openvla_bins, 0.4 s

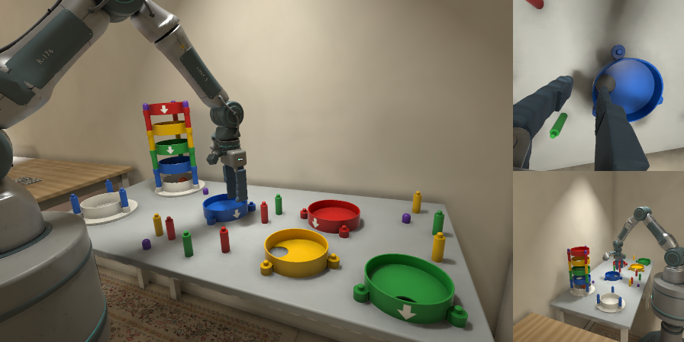R -73 73 888, 5 96 29, -56 -21 80, 42. Base. Camera 397, -6 -96 -28

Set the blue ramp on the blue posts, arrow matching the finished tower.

128 138 132 127 129 126 119 128 128 128
